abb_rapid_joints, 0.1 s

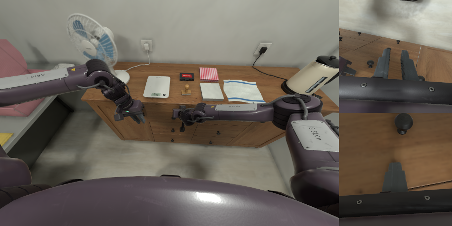R joints 77 28 -115 94 -19 -46 129, 585 -35 746, 71 17 -68, -13 98 12, 0. L joints 100 57 -106 115 -67 15 150, 419 165 866, -7 -31 -95, -3 95 -31, 18. Torso joints 658. Base. Head 3 54. Camera 127 4 1359, 58 3 -82, 5 -100 0
T_ROB_R: MoveAbsJ [77.4,28.1,-115.0,94.4,-19.0,-45.5,129.3], vmax, fine, tool0;
T_ROB_R: g_MoveTo 0.0;
T_ROB_L: MoveAbsJ [99.8,57.0,-105.9,114.7,-67.4,14.5,149.7], vmax, fine, tool0;
T_ROB_L: g_MoveTo 18.3;
Set_torso [657.9];
Set_base [0.0,0.0,0.0];
Set_head [2.9,54.5];

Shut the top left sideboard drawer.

T_ROB_R: MoveAbsJ [77.2,27.7,-114.6,92.8,-19.1,-44.4,128.9], vmax, fine, tool0;
Set_base [-0.1,0.0,0.0];
Set_head [2.8,54.6];
